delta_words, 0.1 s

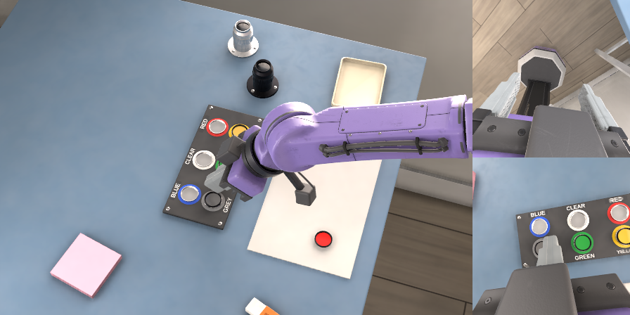R -41 1043 636, -53 83 17, 30 0 95, 0. L 360 905 367, 0 100 0, -36 0 93, 94. Camera 1077, -1 84 55, 100 1 0

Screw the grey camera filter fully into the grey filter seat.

R right 9 down 5 near 13 tipaway 0 open 1 L right 0
